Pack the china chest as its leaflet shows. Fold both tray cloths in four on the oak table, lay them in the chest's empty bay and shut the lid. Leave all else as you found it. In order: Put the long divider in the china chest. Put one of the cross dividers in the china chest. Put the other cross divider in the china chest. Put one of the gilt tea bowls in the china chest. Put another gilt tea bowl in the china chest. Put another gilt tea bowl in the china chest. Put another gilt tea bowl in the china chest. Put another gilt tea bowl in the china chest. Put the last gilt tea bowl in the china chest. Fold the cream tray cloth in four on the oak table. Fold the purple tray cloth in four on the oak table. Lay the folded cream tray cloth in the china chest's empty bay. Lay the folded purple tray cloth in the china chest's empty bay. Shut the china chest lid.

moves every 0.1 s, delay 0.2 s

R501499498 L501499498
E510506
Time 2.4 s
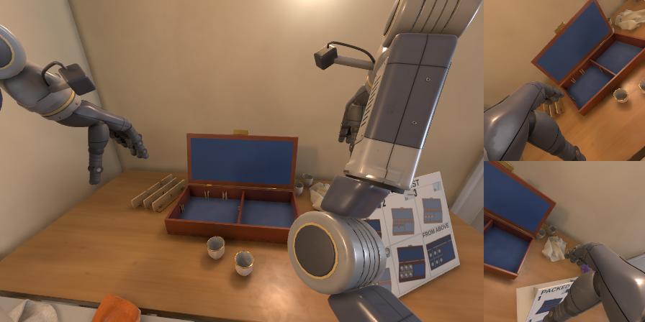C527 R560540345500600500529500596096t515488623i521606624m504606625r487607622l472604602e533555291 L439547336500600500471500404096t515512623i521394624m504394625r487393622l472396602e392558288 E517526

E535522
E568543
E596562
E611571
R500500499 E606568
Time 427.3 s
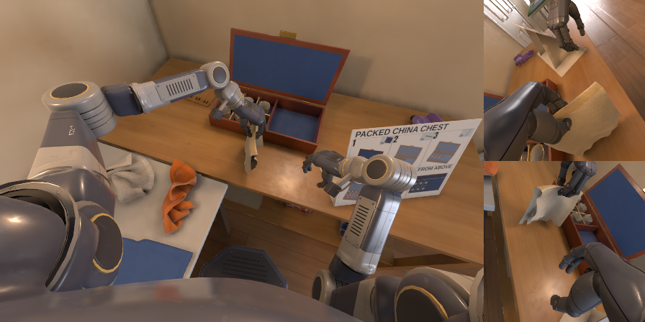C560 R560637315500600500456500590046t514516624i524577625m507577625r490540566l479539560e556633236 L511631353500600500401500516000t515456622i522441625m505442624r490457556l478459551e422569317 E509559

hold
hold
hold
hold
hold
hold
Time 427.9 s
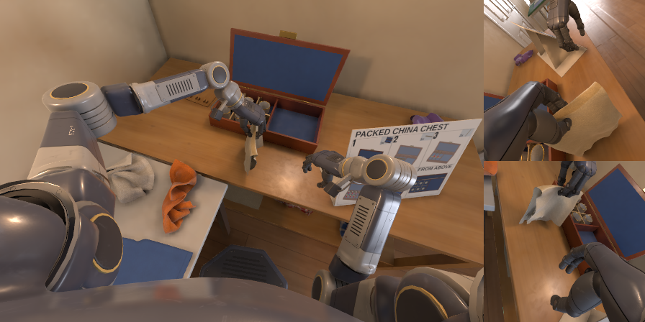C560 R560637315500600500456500590046t514516624i524577625m507577625r490540566l479539560e556633236 L511631353500600500401500516000t515456622i522441625m505442624r490457556l478459551e422569317 E509559

hold
L497499501501498500500
L493499503501496500500e494496498
L487499505500495500500e492496497
L481499508500493500500e489499495
L476499511500491500500e486499493
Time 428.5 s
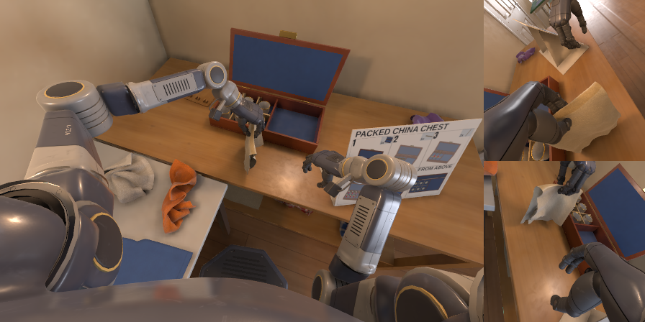C560 R560637315500600500456500590046t514516624i524577625m507577625r490540566l479539560e556633236 L508631354500600500401500512000t515456622i522441625m505442624r490457556l478459551e420568317 E509559

L473499512500490500500e483497491
L473499513500489500500
L473499513500489500500
L473498513500489500500
L473499513500489501500
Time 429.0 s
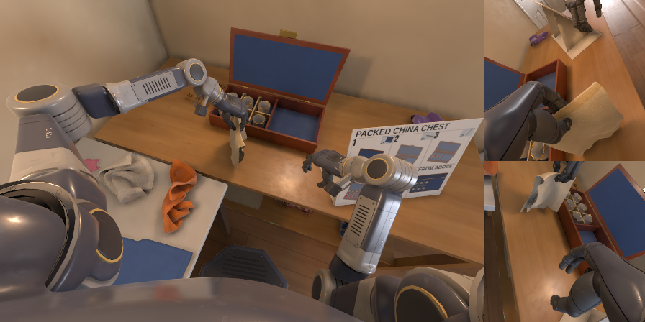C560 R560637315500600500456500590046t514516624i524577625m507577625r490540566l479539560e556633236 L495630361500600500400500493000t515456622i522441625m505442624r490457556l478459551e412567312 E509559

L473499513500489501500e489496492
L473498513500490500500e489497491
L474499513500489500500e491497493
L476500514500489500500e492499493
L478500515501490500500e495500496
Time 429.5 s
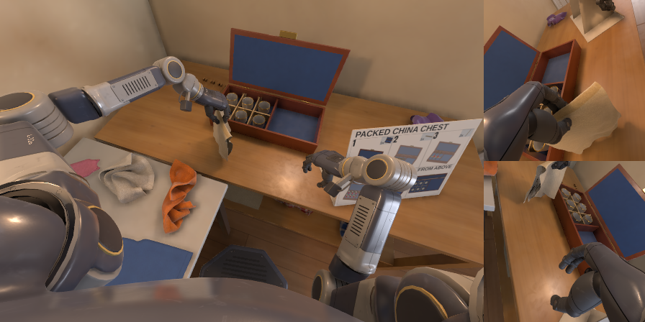C560 R560637315500600500456500590046t514516624i524577625m507577625r490540566l479539560e556633236 L479630369500600500404500473000t515456622i522441625m505442624r490457556l478459551e405567307 E509559

L481500517501489500500e497500497
L484501518501489500500
L487501518501489499500
L488502518501490499500
L488502519500490500500
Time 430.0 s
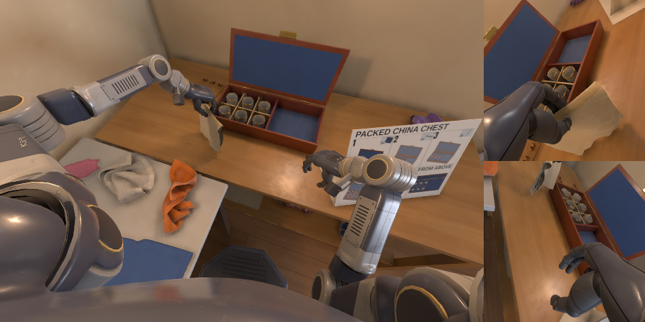C560 R560637315500600500456500590046t514516624i524577625m507577625r490540566l479539560e556633236 L468631379501600501412501453000t515456622i522441625m505442624r490457556l478459551e402566305 E509559

L488502519501489500500e505498505
L488501519501489499500e505497505
L487501518501490499500
L488503516501490500500
L490506511501492499500
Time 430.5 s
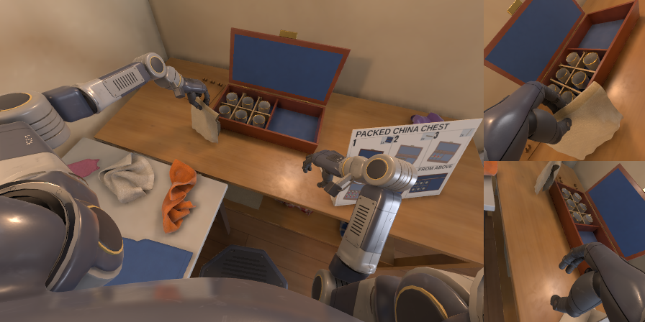C560 R560637315500600500456500590046t514516624i524577625m507577625r490540566l479539560e556633236 L461632390502600502423503436000t515456622i522441625m505442624r490457556l478459551e404566306 E509559

L492508507502495499500
L493510502502497499500
L495511498502498498500
L498506497
hold
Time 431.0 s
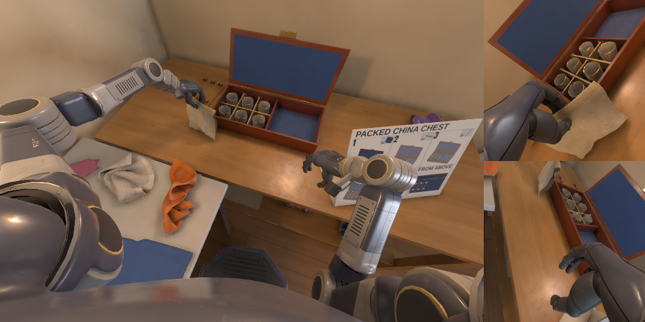C560 R560637315500600500456500590046t514516624i524577625m507577625r490540566l479539560e556633236 L456637395504600504431506428000t515456622i522441625m505442624r490457556l478459551e405569306 E509559

L501499499501500500500
hold
hold
hold
hold
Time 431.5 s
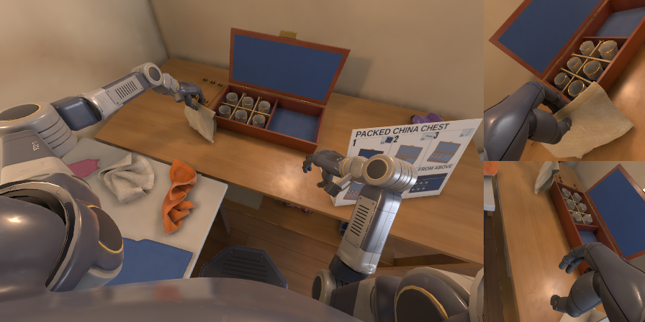C560 R560637315500600500456500590046t514516624i524577625m507577625r490540566l479539560e556633236 L456638395505600506431508428000t515456622i522441625m505442624r490457556l478459551e404571305 E509559

hold
L501498498
hold
hold
hold
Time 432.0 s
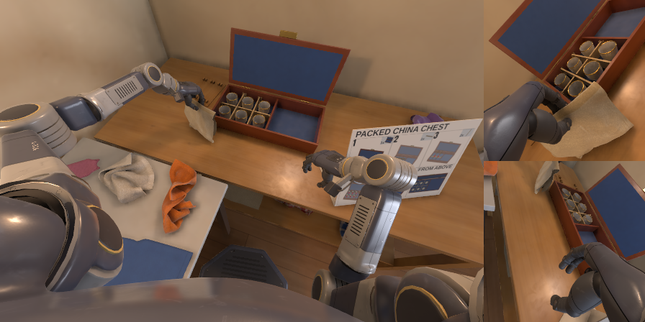C560 R560637315500600500456500590046t514516624i524577625m507577625r490540566l479539560e556633236 L456638394505600506431508428000t515456622i522441625m505442624r490457556l478459551e404571305 E509559

hold
L498505496501500499500
L495511493502500498500
L494513492502500498500
L493513492502500498500
L493513491503500498500e495513491
L493513491503500498500e494512488
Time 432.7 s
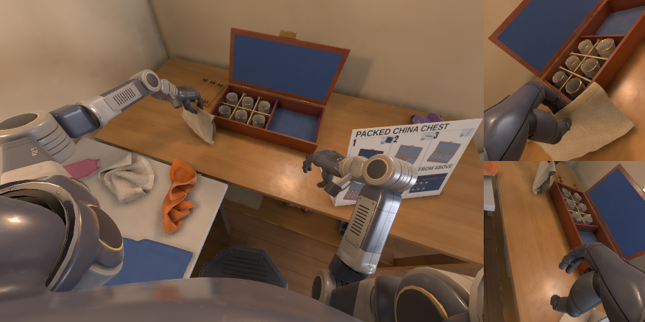C560 R560637315500600500456500590046t514516624i524577625m507577625r490540566l479539560e556633236 L454642392507599508431510428000t515456622i522441625m505442624r490457556l478459551e402575302 E509559

L493513490502500497500e496514490
L493513490502500497500
L492513491503500498500
L492512490503500498500
L492512490502500498500
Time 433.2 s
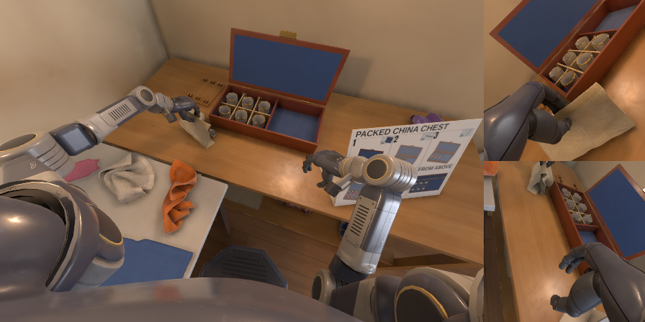C560 R560637315500600500456500590046t514516624i524577625m507577625r490540566l479539560e556633236 L450650388512599512432517429000t515456622i522441625m505442624r490457556l478459551e398583295 E509559

L492512490502500498500
L492512490503500497500
L492512489503500497500
L492511489503500498500
L492510490502500498500
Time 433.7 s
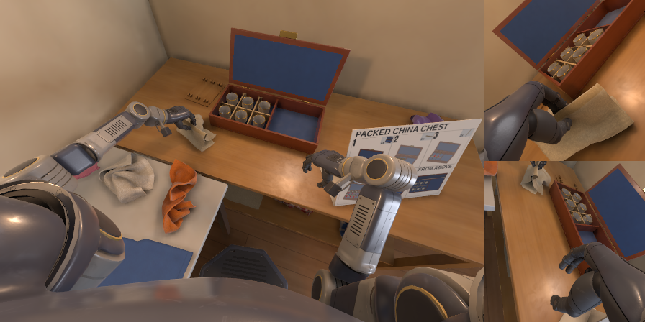C560 R560637315500600500456500590046t514516624i524577625m507577625r490540566l479539560e556633236 L445657383517597517433524430000t515456622i522441625m505442624r490457556l478459551e397592287 E509559

L492510490502500498500
L491509490503500498500
L491508490502500498500
L491508490502500498500e502509489
L492509489502500498500e502509489
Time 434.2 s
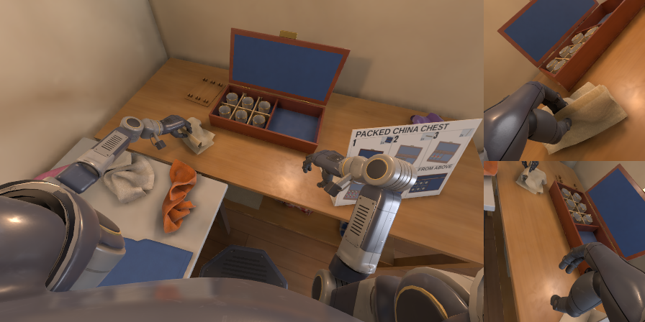C560 R560637315500600500456500590046t514516624i524577625m507577625r490540566l479539560e556633236 L441664378521595522434530431000t515456622i522441625m505442624r490457556l478459551e398601278 E509559

L492508489502500498500e503509489
L493507491502500498500e504509491
L494506493502500498500e504507493
L496504494
L497502496501500500500
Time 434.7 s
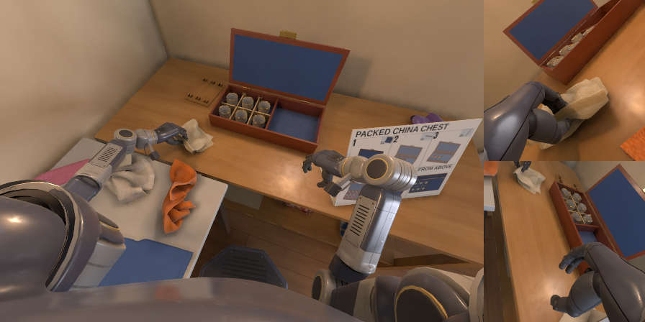C560 R560637315500600500456500590046t514516624i524577625m507577625r490540566l479539560e556633236 L436668373525593526435536432000t515456622i522441625m505443624r490457556l478459551e400606272 E509559

L499501497
hold
hold
hold
L500499499500500499500t505469482i498518492m500517491
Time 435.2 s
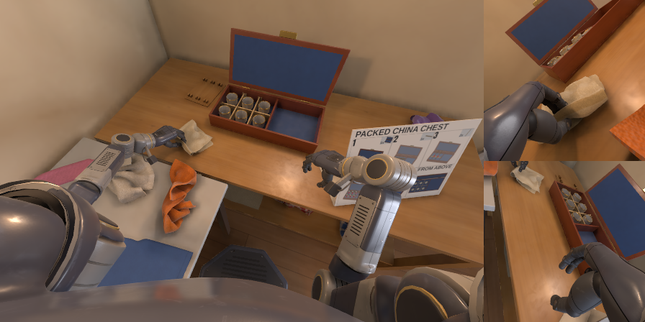C560 R560637315500600500456500590046t514516624i524577625m507577625r490540566l479539560e556633236 L434670372526593527436537433000t515456622i522441625m505443624r490457556l478459551e400608270 E509559

L500499498501500499500t505470483m500516492
L499498498502500499500t504474486i498515494m501513493
L498496497502500498500t503476488i498514495m503511495
L498496497502500498500t501483492i499511496m499508496r500501502l501500501
L499497497t499499499i501503499m500501499r500502505l501501503
L500498497501500499500t498510502i501498500m500496501r500504507l501502507
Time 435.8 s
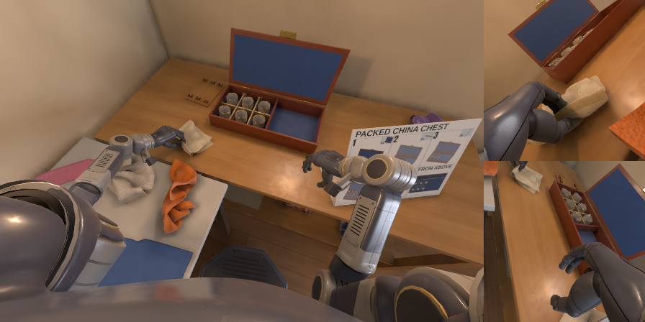C560 R560637315500600500456500590046t514516624i524577625m507577625r490540566l479539560e556633236 L434669371528592529437540434000t517456622i522441625m506444624r490457556l478459551e401609268 E509559

L500498498501500499500t498513502i500497500m500495501r500502507
L500498499501500499500t498516502i500493501m500492501r500501505
L499498499t499509501i500495501m500495501r500499503l500500502
Lt500506500i500495500m500495500r500500502l500500502
L500498498501500500500i500496500m500497500
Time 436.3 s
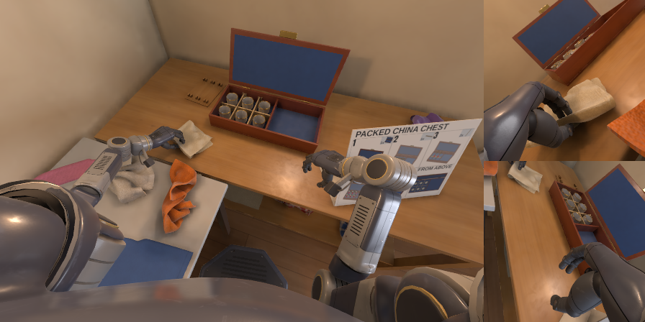C560 R560637315500600500456500590046t514516624i524577625m507577625r490540566l479539560e556633236 L433668371530590531438543435015t515468624i523438625m506438625r490460564l479461558e401610267 E509559

L500498498t500504500i500495500m500495500
L500498498500500499500
L500498498500500499500t500505500i500496500m500495500
Li500497500
L500498498501500500500t501505500i500495500m500495500
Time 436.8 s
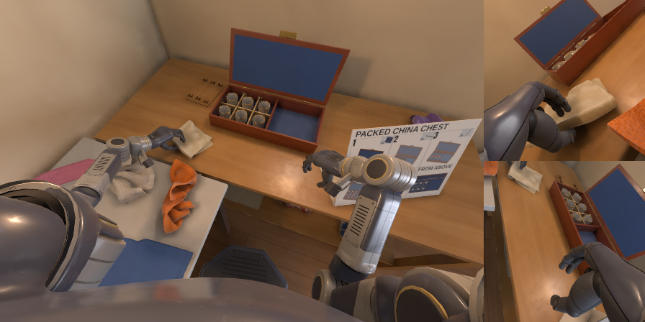C560 R560637315500600500456500590046t514516624i524577625m507577625r490540566l479539560e556633236 L433668370531590532438544435029t515475624i523431625m506431625r490460566l478461560e401610266 E509559

L500497498
L498495496t500504500i500496500m500496500
L496493494t500504500i500497500m500497500
L495490494
L496487494i500498500m500498500
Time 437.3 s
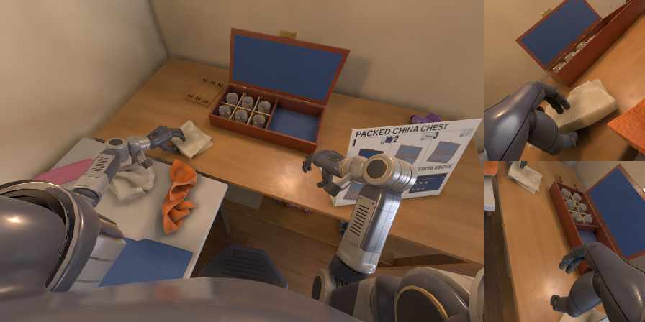C560 R560637315500600500456500590046t514516624i524577625m507577625r490540566l479539560e556633236 L432667369531589533438545436041t515481624i523425625m506425625r490460566l478461560e401610265 E509559

L496482495498500502500e487487496
L498478496496500504500e482480500
L498475497495500505500e480475502
L499473497494500505500
L499473497494500506500
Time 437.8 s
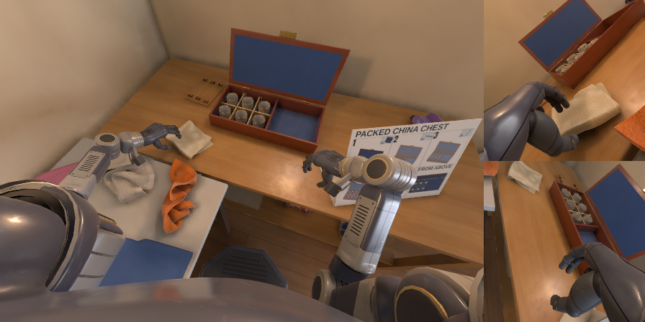C560 R560637315500600500456500590046t514516624i524577625m507577625r490540566l479539560e556633236 L430659367528591530437541434046t515484624i523422625m506422625r490460566l478461560e395605262 E509559

L500475498494500506500
L501481498496500504500
L501488498497500502500
L500494498
hold
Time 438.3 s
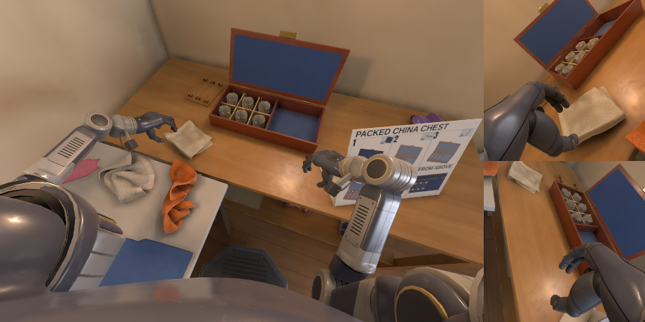C560 R560637315500600500456500590046t514516624i524577625m507577625r490540566l479539560e556633236 L429646366519596520434527430047t515484624i523422625m506422625r490460566l478461560e387590265 E509559

hold
L501499499
L503499499
L507499498499502501500
L512499495498503502500e501499505
L517498493496504502500e502502506
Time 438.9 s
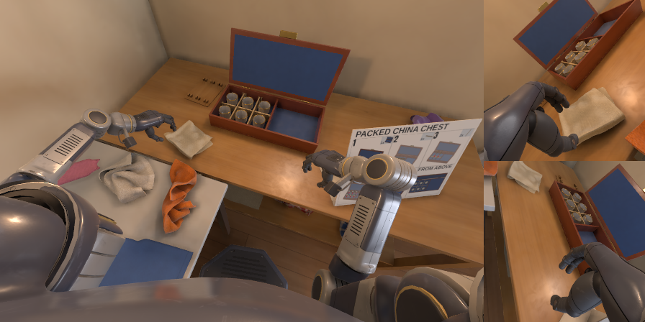C560 R560637315500600500456500590046t514516624i524577625m507577625r490540566l479539560e556633236 L429644366518597519433526430047t515484624i523422625m506422625r490460566l478461560e386589265 E509559

L521497491495505503500e503503508
L523498489494505504500e504503509
L525497488494505506500e505503511
L525497488493505508500e506505512
L523496488494504510500e508506514
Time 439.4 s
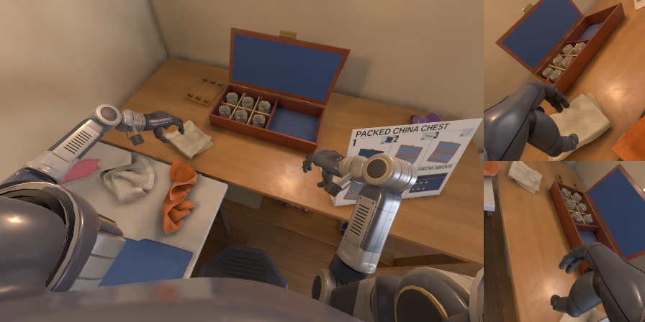C560 R560637315500600500456500590046t514516624i524577625m507577625r490540566l479539560e556633236 L438644362514599509427517434047t515484624i523422625m506422625r490460566l478461560e387589268 E509559

L521494489495501512500e508505514
L518491491496498513500e509505515
L515488494499495514500e510506515
L512485498502492515500e510506515
L509480501505489514500e511506516
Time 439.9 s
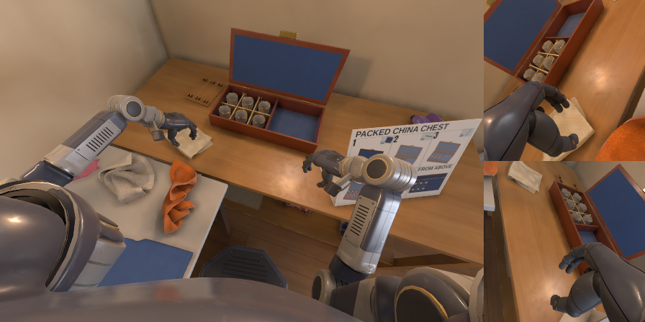C560 R560637315500600500456500590046t514516624i524577625m507577625r490540566l479539560e556633236 L449642355494600498423494436047t515484624i523422625m506422625r490460566l478461560e391592275 E509559

L507475504509485513500e512506515
L506470507513482510500e513506515
L505464508516480507500e513506514
L504459507518478504500e513506514
L503456506521478500500e513506513
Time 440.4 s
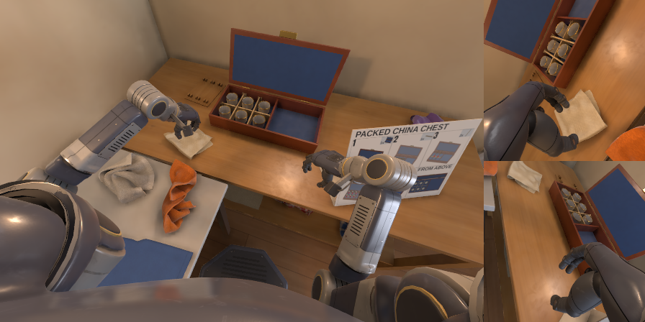C560 R560637315500600500456500590046t514516624i524577625m507577625r490540566l479539560e556633236 L453630357470595505444487418047t515484624i523422625m506422625r490460566l478461560e397596283 E509559

L502454505523478497500e513506512
L501454502523478494500
L500455498523480491500
L498457495523482489500
L497460493521484488500
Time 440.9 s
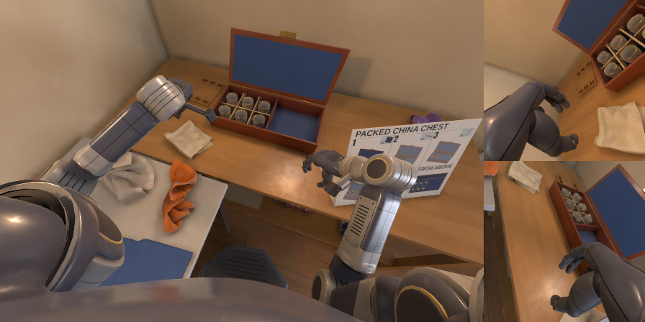C560 R560637315500600500456500590046t514516624i524577625m507577625r490540566l479539560e556633236 L454605362465589528483524404047t515484624i523422625m506422625r490460566l478461560e404599290 E509559

L497464492519486488500
L497470492516488490500
L497477492513491491500
L498482493511493493500
L498488494507495495500
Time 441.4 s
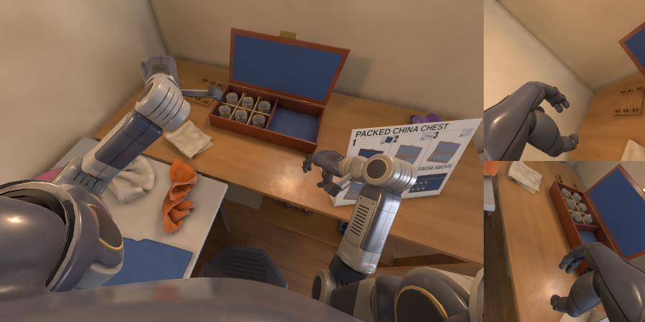C560 R560637315500600500456500590046t514516624i524577625m507577625r490540566l479539560e556633236 L453584359472581552519558421047t515484624i523422625m506422625r490460566l478461560e409601293 E509559

L499494496503498498500
hold
L501499499500500500500
hold
L500500499
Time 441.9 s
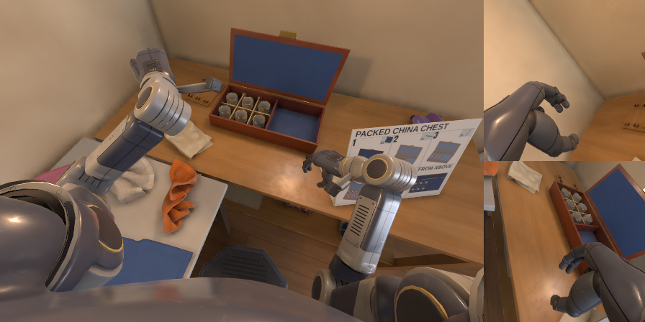C560 R560637315500600500456500590046t514516624i524577625m507577625r490540566l479539560e556633236 L452578357475577559530564429047t515484624i523422625m506422625r490460566l479461560e411602294 E509559

R501499498
R502497494500502500500
R503495489500505500500
R505493483500508500500
R507490477500511500500
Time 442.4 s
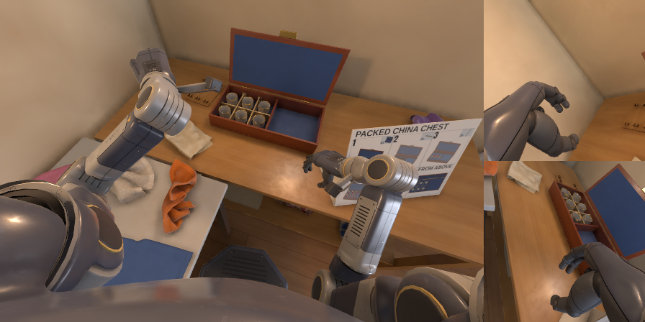C560 R561637314500600500457500590046t514516624i524577625m507577625r490540566l479539560e556633235 L452578357475577559530564429047t515484624i523422625m506422625r490460566l478461560e411602294 E509559

R509488471500513500500
R509488470500514500500
R509489473500513500500
R507491478500510500500
R505494485499507500500
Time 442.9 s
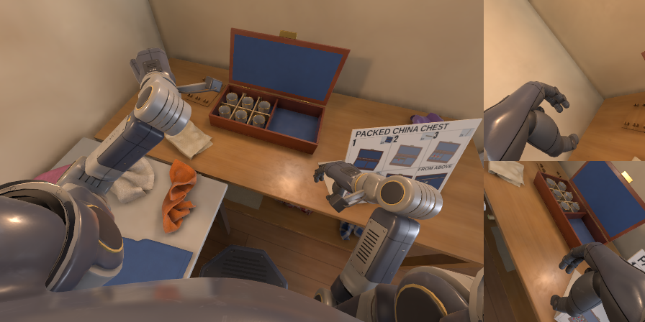C560 R564631302500600500477500597046t514516624i524577625m507577625r490540566l479539560e553632225 L452578357475577559530564429047t515484624i523422625m506422625r490460566l479461560e411602294 E509559

R503497491499504500500
R501498496500502500500
hold
R500500499
hold
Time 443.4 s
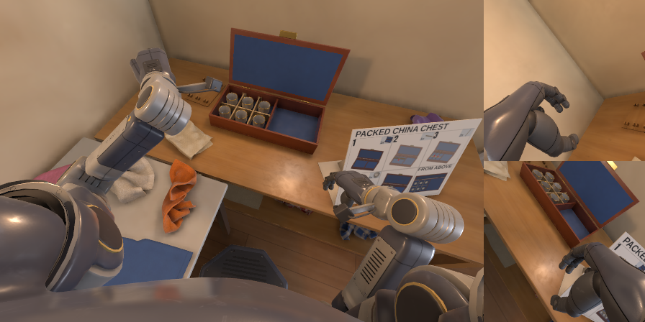C560 R567628295500600500490500599046t514516624i524577625m507577625r490540566l479539560e551631220 L452578358475577559530564429047t515484624i523422625m506422625r490460566l479461560e411602294 E509559

hold
B500496499
B501491498
B502486497
B502481496
R503500499500500500500 B502476495
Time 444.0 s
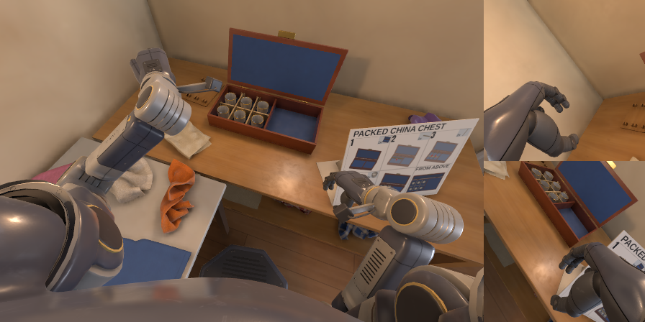C560 R567628295500600500489500599046t514516624i524577625m507577625r490540566l479539560e551631220 L452578358475577559530564429047t515484624i523422625m506422625r490460566l478461560e411602294 E509559

B503472494
B504467493
R500500499 L501499499 B504463492
B504459492
B504455491
